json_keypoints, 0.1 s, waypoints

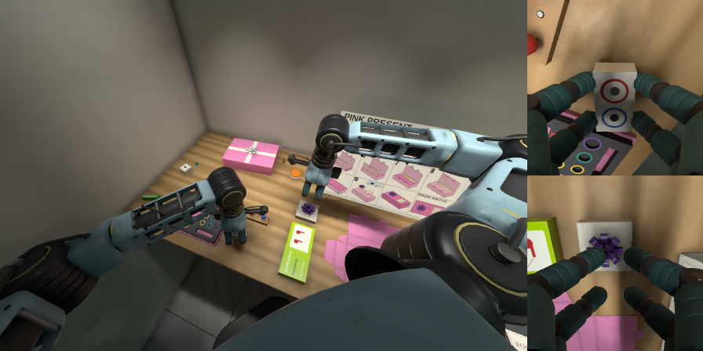R 337 -331 108, 0 1 -100, 64 -77 -1, 13, tips 19 -15 131, 19 14 131, -19 15 131, -19 -15 131. L 359 -79 45, 0 0 -100, -91 41 0, 26, tips 19 21 130, 19 -22 131, -19 -22 131, -19 21 131. Base. Head -29 49. Camera 121 -40 564, 58 -32 -75, -48 -88 0
{"right": {"points": [336.8, -332.3, 228.2, 326.5, -318.6, 108.3, 347.7, -343.9, 108.1], "thumb": [18.6, -14.9, 130.9], "index": [18.6, 14.4, 130.8], "middle": [-18.6, 15.1, 131.1], "ring": [-18.6, -14.8, 130.8]}, "left": {"points": [358.6, -79.2, 165.3, 337.7, -69.3, 45.3, 380.1, -88.4, 45.3], "thumb": [18.6, 20.9, 130.0], "index": [18.6, -21.7, 130.5], "middle": [-18.6, -21.9, 130.6], "ring": [-18.6, 20.8, 130.8]}, "base": [0.0, 0.0, 0.000], "head": [-0.500, 0.850]}

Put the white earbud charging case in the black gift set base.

{"right": {"points": [337.2, -331.9, 228.2, 326.9, -318.4, 108.3, 348.1, -343.6, 108.1], "thumb": [18.6, -14.2, 130.8], "index": [18.6, 13.7, 130.8], "middle": [-18.6, 15.0, 131.2], "ring": [-18.6, -14.7, 130.8]}, "left": {"points": [414.0, -69.2, 184.5, 401.7, -59.3, 64.5, 427.0, -78.3, 64.5], "thumb": [18.6, 10.6, 126.5], "index": [18.6, -3.7, 124.4], "middle": [-18.6, -4.0, 124.4], "ring": [-18.6, 2.0, 124.1]}, "base": [0.3, 0.7, 0.001], "head": [-0.491, 0.852]}
